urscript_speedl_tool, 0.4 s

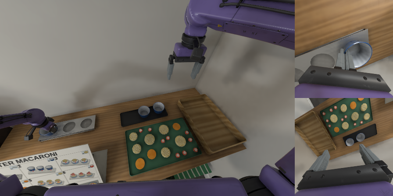R 144 253 345, 0 100 0, -100 0 -4, 94. L -649 659 272, -20 98 4, -94 -21 26, 5. Base. Head -2 49. Camera 1531, 0 76 65, 100 0 0

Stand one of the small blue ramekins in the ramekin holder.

speedl(in_tool([0.000, 0.000, 0.000, 0.00, 0.00, 0.00]), a=5) # right
rq_move(0) # right
speedl(in_tool([0.000, -0.001, -0.010, 0.01, 0.00, 0.00]), a=5) # left
rq_move(204) # left
set_base([0.000, 0.000, 0.000])
set_head([0.00, 0.00])
